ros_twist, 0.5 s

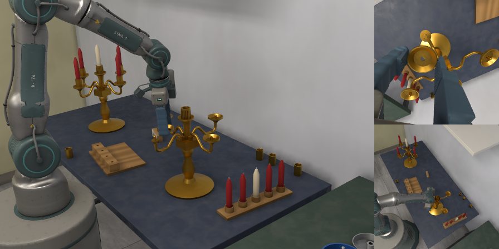R 459 -48 281, 17 10 -98, 68 70 19, 54. Base. Camera -338 -1149 841, 58 72 -39, 77 -64 -5

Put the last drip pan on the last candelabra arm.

twist: {linear: {x: -0.049, y: 0.044, z: -0.014}, angular: {x: 0.01, y: 0.01, z: 0.00}}
gripper: {position: 0.044}
cmd_vel: {linear: {x: 0.000, y: 0.000}, angular: {z: 0.000}}
